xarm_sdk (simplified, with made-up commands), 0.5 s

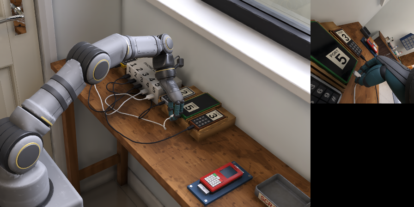R 562 38 844, -8 0 -100, -16 -99 1, 8, tips 12 29 105, 18 51 105, 4 49 106. Base. Camera -150 -768 1689, 50 63 -60, 80 -59 5
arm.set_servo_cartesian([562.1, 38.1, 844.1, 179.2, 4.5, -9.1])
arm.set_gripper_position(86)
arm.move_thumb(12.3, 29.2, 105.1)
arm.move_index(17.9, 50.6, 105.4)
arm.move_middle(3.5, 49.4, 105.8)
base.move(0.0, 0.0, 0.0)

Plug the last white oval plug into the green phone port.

arm.set_servo_cartesian([564.7, 37.6, 844.3, 179.2, 4.5, -9.1])
arm.set_gripper_position(0)
arm.move_thumb(12.6, 33.4, 104.1)
arm.move_index(17.6, 47.9, 105.1)
arm.move_middle(3.7, 47.4, 105.1)
base.move(-0.1, -0.1, 0.0)
